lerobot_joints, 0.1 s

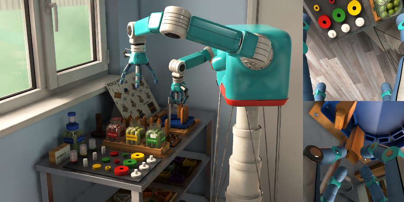R joints 14 70 -35 123 57 -96 66, 296 -424 135, -7 -22 -97, 94 -33 1, 30, tips 0 -21 123, 21 0 123, 0 21 122, -22 0 123. L joints 106 41 -92 88 -68 79 -26, 479 104 369, 0 0 -100, 0 -100 0, 126, tips 0 73 123, 73 0 123, 0 -73 123, -73 0 123. Torso joints 492. Base. Camera 346 1711 732, 5 -96 -27, -100 -5 -1
{"right_j1.pos": 13.9, "right_j2.pos": 70.3, "right_j3.pos": -34.9, "right_j4.pos": 123.3, "right_j5.pos": 56.5, "right_j6.pos": -95.6, "right_j7.pos": 66.4, "right_grip.pos": 23, "right_thumb_x.pos": 0.0, "right_thumb_y.pos": -21.5, "right_thumb_z.pos": 122.8, "right_index_x.pos": 21.2, "right_index_y.pos": 0.0, "right_index_z.pos": 122.8, "right_middle_x.pos": 0.0, "right_middle_y.pos": 21.5, "right_middle_z.pos": 122.4, "right_ring_x.pos": -22.1, "right_ring_y.pos": 0.0, "right_ring_z.pos": 122.9, "left_j1.pos": 106.1, "left_j2.pos": 41.4, "left_j3.pos": -92.5, "left_j4.pos": 88.1, "left_j5.pos": -68.5, "left_j6.pos": 78.9, "left_j7.pos": -26.1, "left_grip.pos": 100, "left_thumb_x.pos": 0.0, "left_thumb_y.pos": 72.7, "left_thumb_z.pos": 123.1, "left_index_x.pos": 72.8, "left_index_y.pos": 0.0, "left_index_z.pos": 123.1, "left_middle_x.pos": 0.0, "left_middle_y.pos": -72.8, "left_middle_z.pos": 123.1, "left_ring_x.pos": -72.8, "left_ring_y.pos": 0.0, "left_ring_z.pos": 123.1, "t1.pos": 492.1, "forward.pos": 0.0, "left.pos": 0.0, "turn_left.pos": 0.0}

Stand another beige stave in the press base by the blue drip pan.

{"right_j1.pos": 17.5, "right_j2.pos": 69.8, "right_j3.pos": -36.4, "right_j4.pos": 123.0, "right_j5.pos": 57.0, "right_j6.pos": -95.4, "right_j7.pos": 58.0, "right_grip.pos": 25, "right_thumb_x.pos": 0.0, "right_thumb_y.pos": -22.1, "right_thumb_z.pos": 122.8, "right_index_x.pos": 21.8, "right_index_y.pos": 0.0, "right_index_z.pos": 122.7, "right_middle_x.pos": 0.0, "right_middle_y.pos": 22.4, "right_middle_z.pos": 123.4, "right_ring_x.pos": -22.6, "right_ring_y.pos": 0.0, "right_ring_z.pos": 122.7, "left_j1.pos": 106.1, "left_j2.pos": 41.4, "left_j3.pos": -92.5, "left_j4.pos": 88.0, "left_j5.pos": -68.5, "left_j6.pos": 78.9, "left_j7.pos": -26.2, "left_grip.pos": 100, "left_thumb_x.pos": 0.0, "left_thumb_y.pos": 72.7, "left_thumb_z.pos": 123.1, "left_index_x.pos": 72.8, "left_index_y.pos": 0.0, "left_index_z.pos": 123.1, "left_middle_x.pos": 0.0, "left_middle_y.pos": -72.8, "left_middle_z.pos": 123.1, "left_ring_x.pos": -72.8, "left_ring_y.pos": 0.0, "left_ring_z.pos": 123.1, "t1.pos": 492.0, "forward.pos": 0.0, "left.pos": 0.0, "turn_left.pos": 0.0}
